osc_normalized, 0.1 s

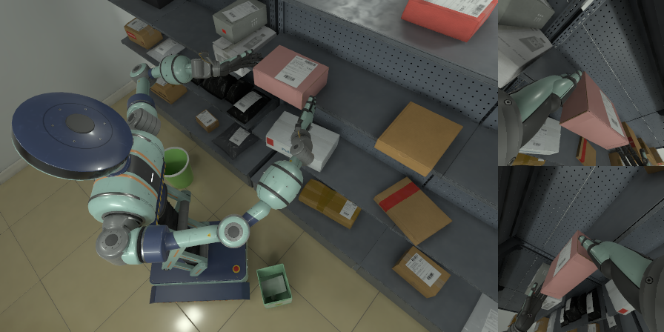R 609 236 1289, -55 83 -11, 83 53 -17, 30, tips 57 103 74, 27 143 97, 4 154 102, -18 145 97. L 483 444 1290, 84 -53 -11, -51 -84 18, 29, tips 55 -104 74, 27 -143 97, 4 -154 102, -17 -145 97. Camera 527 -483 2091, -8 52 -85, 99 -3 -10

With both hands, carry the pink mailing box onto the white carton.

[0.007, 0.002, -0.001, 0.000, 0.000, 0.000, 0.40, 0.000, 0.000, 0.000, 0.000, 0.000, 0.000, 0.000, 0.000, 0.000, 0.000, 0.000, 0.000, 0.006, 0.008, 0.000, 0.000, 0.000, 0.000, 0.38, 0.000, 0.000, 0.000, 0.000, 0.000, 0.000, 0.000, 0.000, 0.000, 0.000, 0.000, 0.000]
